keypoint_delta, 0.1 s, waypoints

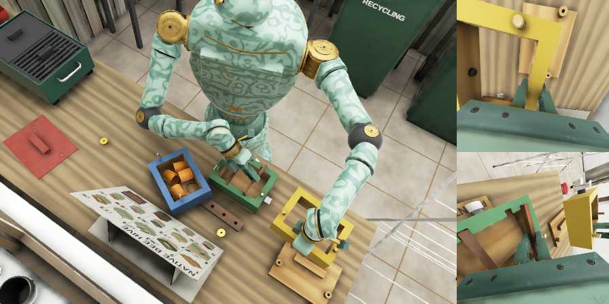R 159 1062 464, 62 65 -43, 47 -75 -46, 14. L 284 1017 237, 0 100 0, -62 0 -79, 22. Base. Camera 1175, 6 88 47, 100 -7 0

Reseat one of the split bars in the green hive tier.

R500485499502497501495504501 L500499501513499516487499482 B500500500
